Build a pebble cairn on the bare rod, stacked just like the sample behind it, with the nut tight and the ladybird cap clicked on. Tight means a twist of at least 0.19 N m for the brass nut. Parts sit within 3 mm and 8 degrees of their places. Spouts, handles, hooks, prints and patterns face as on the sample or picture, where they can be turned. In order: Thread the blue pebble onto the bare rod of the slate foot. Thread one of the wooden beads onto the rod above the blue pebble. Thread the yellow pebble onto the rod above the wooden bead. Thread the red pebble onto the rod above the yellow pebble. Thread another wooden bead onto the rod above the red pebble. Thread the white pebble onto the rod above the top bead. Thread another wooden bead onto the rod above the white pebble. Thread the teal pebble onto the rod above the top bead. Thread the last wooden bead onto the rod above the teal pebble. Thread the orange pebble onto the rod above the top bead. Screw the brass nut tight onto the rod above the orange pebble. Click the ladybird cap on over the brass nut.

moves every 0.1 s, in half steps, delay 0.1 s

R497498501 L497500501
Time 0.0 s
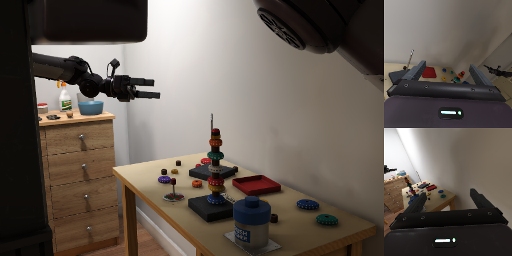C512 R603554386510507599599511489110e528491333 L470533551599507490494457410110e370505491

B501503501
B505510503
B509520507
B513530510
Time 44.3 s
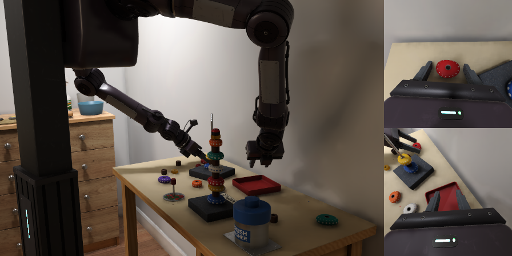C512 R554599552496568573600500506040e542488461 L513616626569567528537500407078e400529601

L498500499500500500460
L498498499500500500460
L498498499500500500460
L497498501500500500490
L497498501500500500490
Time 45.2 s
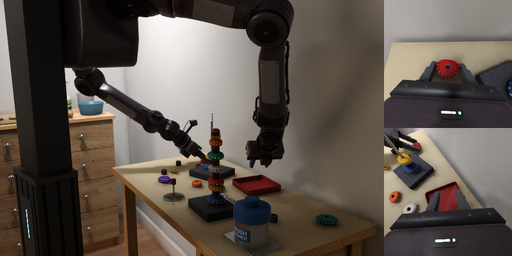C512 R554599552496568573600500506040e542488461 L513616626569567528537500407060e400529601

hold
hold
R489498510 L497480501500496500500
R480496521e499510506 L497460501500492500500
R469496528e498514508 L497438501500488500500
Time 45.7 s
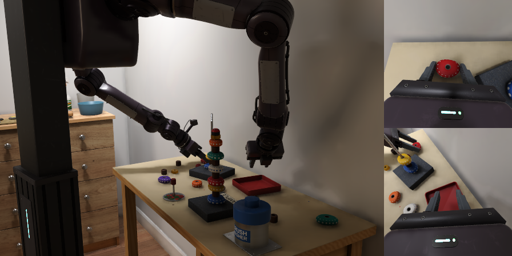C512 R553599554496568573600500506040e542489461 L513614626568567529539500408060e398528602

R464498532 L495420497500486500500e472494511
R468498529 L497406493501488498500e472492511
R479498520 L499402490501490498500
R489498510 L502400482500492500500
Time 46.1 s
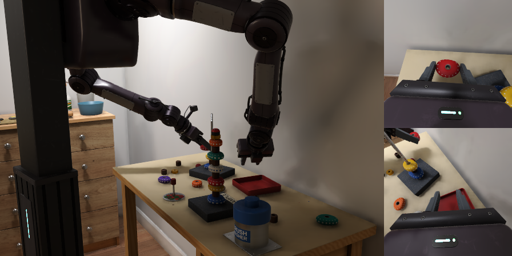C512 R546599560496568573600500506040e542491464 L513596625565567536548500412060e391526605

L501406472500492500500
R498498499 L502408466500490500500
L504408460500488500500
L506410456500486500500
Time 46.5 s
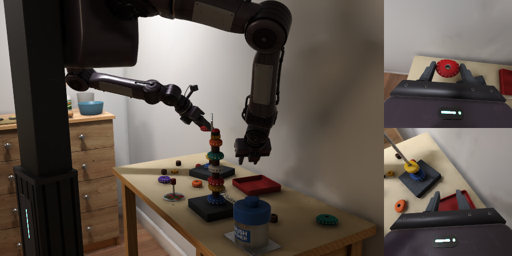C512 R546599561496568573600500506040e542491464 L513575619562567540554500416060e390525607

L505414454498486499500
L504418448501486498500
L504424444501484498500
L502444443500484500500
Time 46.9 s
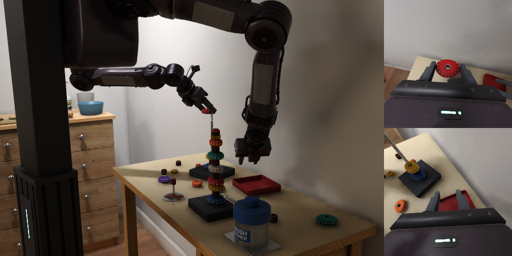C512 R546599561496568573600500506040e542491464 L515556608558567547563500422060e397524608

L503464445500486500500
L502482454500488500500
L502494462500490500500
L501506456500490500500
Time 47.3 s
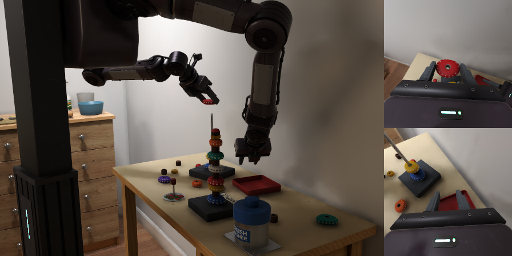C512 R546599561496568573600500506040e542491464 L516550597553567553571500429060e409519611

L503514450500490500500
L502520459500494500500
L500520477
L497514489
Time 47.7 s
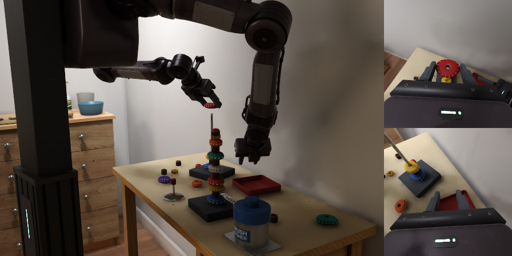C512 R546599561496568573600500506040e542491464 L517553588549567556575500434060e417517610

hold
hold
hold
hold
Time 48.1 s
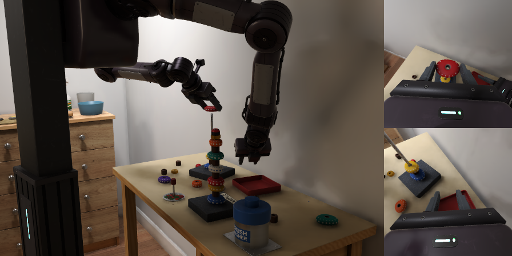C512 R546599561496568573600500506040e542491464 L517555587549567556575500433060e417517610

hold
L497504501
L496512500500498500500
L496514500
L497512501
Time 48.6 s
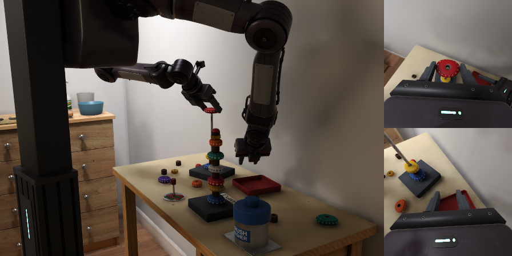C512 R546599561496568573600500506040e542491464 L517557587549567556575500434060e417517610

hold
hold
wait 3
L496500500
hold
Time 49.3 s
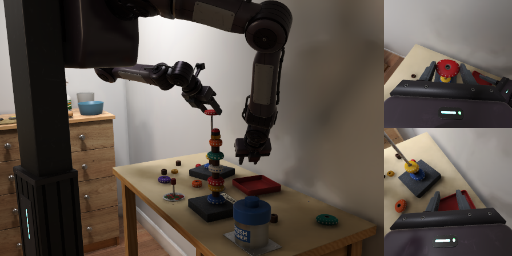C512 R546599561496568573600500506040e542491464 L517558587549567556575500434060e417517610

L496498500
hold
hold
L496512500
L496528500
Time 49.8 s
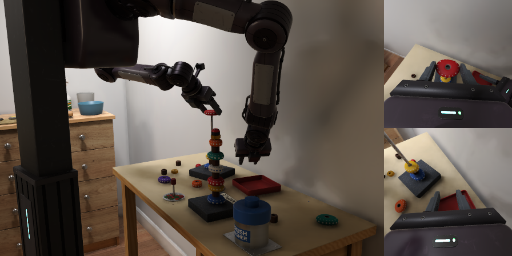C512 R546599561496568573600500506040e542491464 L517559587549567556575500434060e417517610

L497546501
L497562501
L496574500
L496582500e507516481
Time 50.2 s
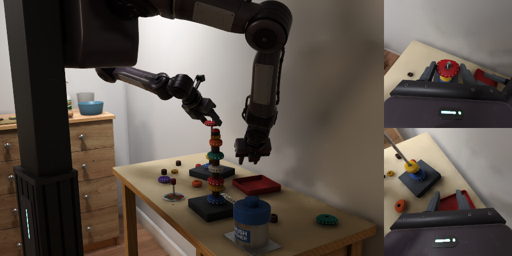C512 R546599561496568573600500506040e542491464 L517573587549567556575500434060e419518609

L496582500e506522475
L496578500
L497564501
L496550500
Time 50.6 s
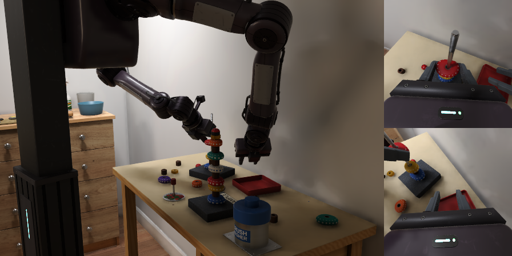C512 R546599561496568573600500506040e542491464 L517590587549567556575500434060e421521604

L496534500
L497522501500500500519
L496510500
L496502500
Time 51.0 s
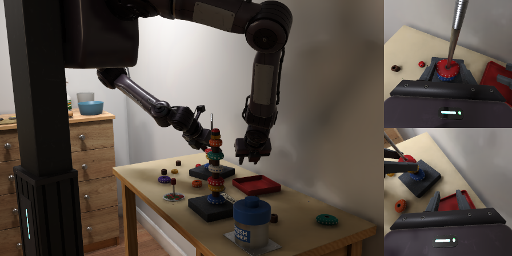C512 R546599561496568573600500506040e542491464 L517596587549567556575500434063e421523602

hold
hold
hold
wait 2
L488486488
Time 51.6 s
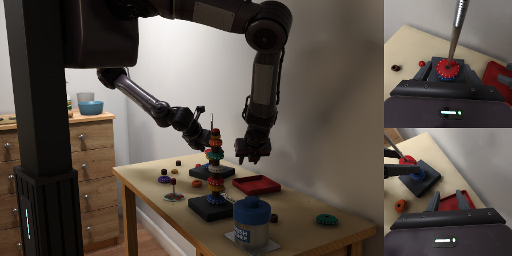C512 R546599561496568573600500506040e542491464 L516596587549567556575500434079e421523602

L477474476
L466464472500502500500
L459462475500504500500
L454478498500508500500
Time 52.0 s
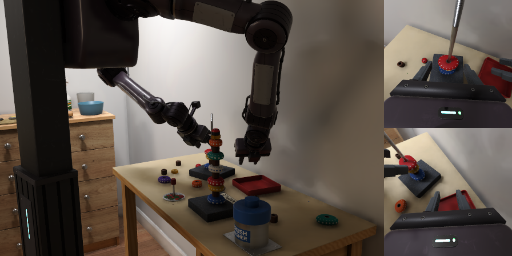C512 R546599561496568573600500506040e542491464 L510589581550567555574500433079e420519606

L453500527500516500461
L448516555500524500500
L442524572498528499500e418466553
L438526577498530499500e412460547
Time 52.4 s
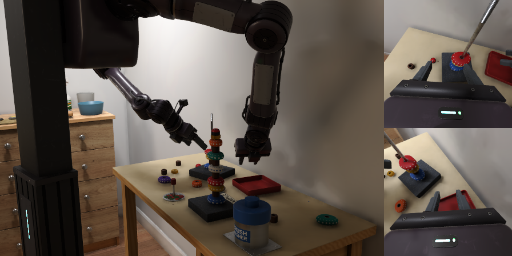C512 R546599561496568573600500506040e542491464 L499592592558567546562500422079e407512617

L435528575500530500500
L437526576500530500500
L438528574499530502500
L446534568499528502500
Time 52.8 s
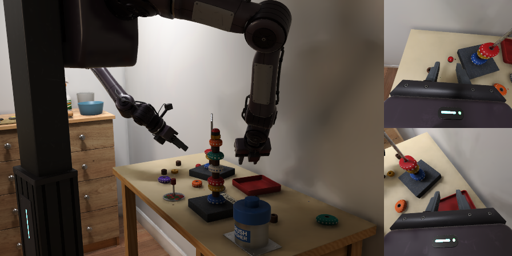C512 R545599561496568573600500506040e542491464 L485598609567568531543500409040e390502625

L457540558500524500500
L479538539500514500500
L497532517500506500500
L502518504
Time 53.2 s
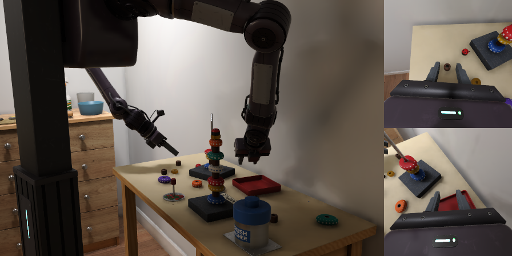C512 R545599561496568573600500506040e542491464 L480606618570568523531500405040e387501625

hold
hold
hold
L506512501
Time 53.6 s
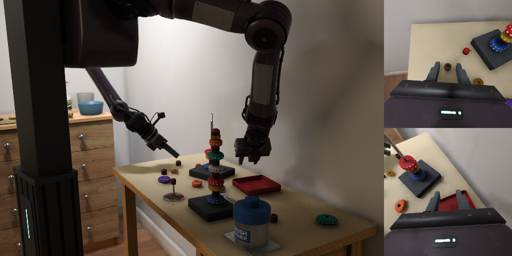C512 R545599561496568573600500506040e542491464 L480607618570568523531500405040e388501625

L515524502
L515528502
L510528504
L504526500
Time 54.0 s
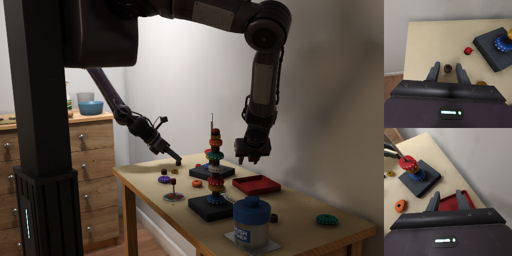C512 R546599561496568573600500506040e542491464 L483613619570568523531500405040e392506623

L501520498
L498510499
hold
L498500499
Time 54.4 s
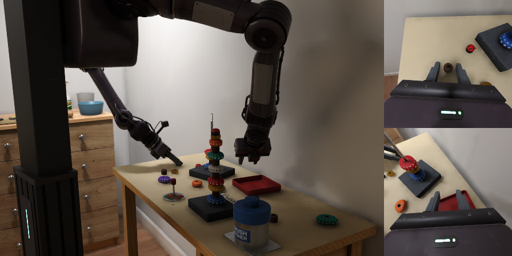C512 R546599561496568573600500506040e542491464 L484616619570568523531500405040e393508622

L498500499500500500460
hold
hold
hold
hold
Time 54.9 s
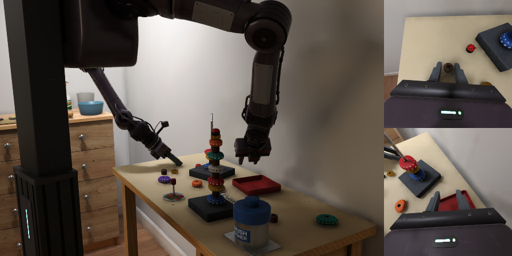C512 R546599561496568573600500506040e542491464 L484616619570568523531500405021e393508622

L498498499
hold
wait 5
R491498495500494500528 L501480498
R484500488497486501500 L502456497
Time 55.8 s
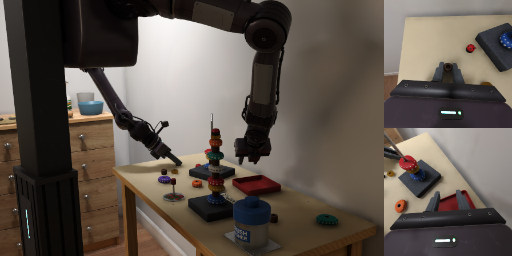C512 R545599561494568573600500508040e542491464 L484615619570568523531500405020e393507622

R475502483494478499500 L504430493e484458523
R467502477492470498500 L513412487
R463502477492466498500e502494501 L524406477499500502500
R462502474492464498500 L533406466
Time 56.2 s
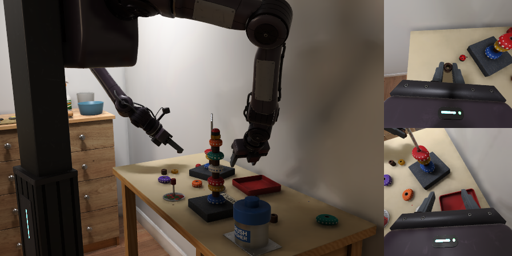C512 R539600557481572566596499528068e543489464 L487597616569569523531500405020e388497627

R461502471492464498500 L539406460499500502500
R465502474492464498500e503496511 L539408460
R463504472490464496500 L539408460499500502500
R463502472491464495500 L539408460501500503500
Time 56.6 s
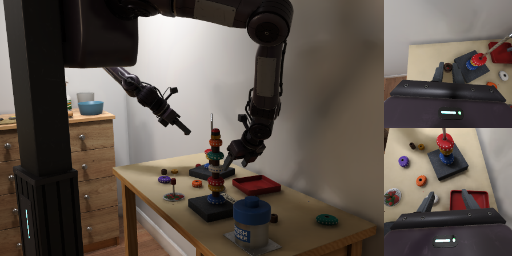C512 R531601550466577554584500553068e543487466 L496577607568569523532500405020e389491629

R465502474494464494500 L539408460501500503500
R465504474494464494500e503500518 L539410460498500503500e542480507
R467510477494468494500e502506520 L541416457e553484505
R471518482495474497500 L542428455e565492498
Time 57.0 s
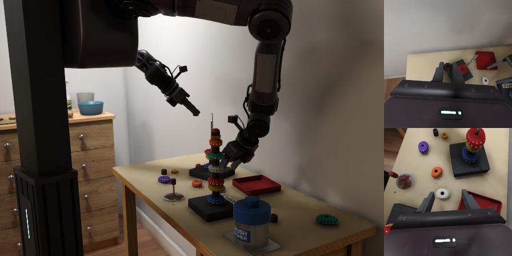C512 R523602545457581540567499574068e544486469 L505557598567571522531500405020e397487631

R477528491497484498500 L539452460
R484530499 L532476468
R489518503498498499500 L530496467
L529510464
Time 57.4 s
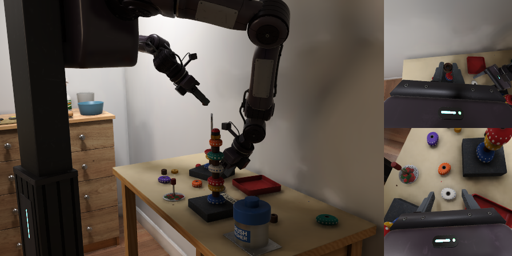C512 R520608544454582535561500579068e544488474 L513551590567571522532500405020e410488629

L524520472
L516524482
L506516490500502500500
hold
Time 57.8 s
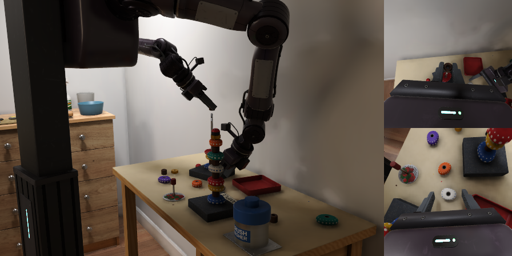C512 R520608544454582535561500579068e544488474 L518555586567571522531500405020e416491626

hold
hold
hold
hold
L497504501
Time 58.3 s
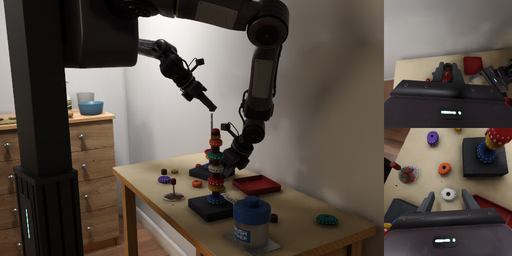C512 R520608544454582535561500579068e544488474 L517555586567571522531500405020e416490626

L494510501
L496514500
L497514501
hold
